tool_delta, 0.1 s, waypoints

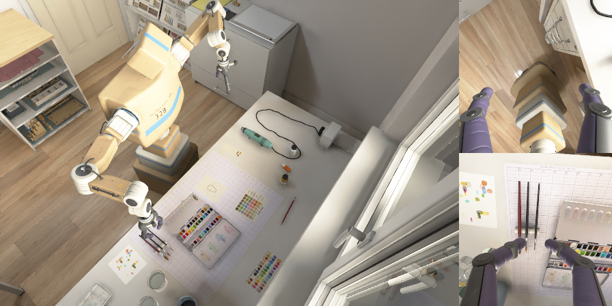R -296 1284 429, 6 100 -7, 60 2 80, 28, tips 0 -23 146, 0 22 147. L -9 1230 1291, 0 100 0, 45 0 -89, 126, tips 0 75 146, 0 -74 147. Base. Camera 1406, 2 84 55, 100 -2 0

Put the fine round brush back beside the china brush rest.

done
